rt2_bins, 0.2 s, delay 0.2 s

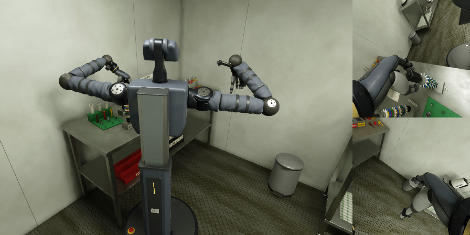R 331 -430 1179, 0 0 -100, 87 -50 0, 96, tips 15 -12 123, 21 106 124, 4 106 125, -13 107 122, -28 104 102. L 409 318 1116, 0 0 -100, -24 97 0, 43, tips 15 -18 124, 24 -76 125, 6 -76 125, -9 -39 63, -21 -39 58. Base. Camera -953 -188 1613, 88 9 -46, 11 -99 2

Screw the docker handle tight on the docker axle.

0 128 128 128 128 128 128 0 128 128 128 128 128 128 128 128 128 128 128 128 128 128 128 128 128 128 128 128 174 141 128 128 128 128 128 128 128 128 128 127 128 128 128 128 128 128 128 128
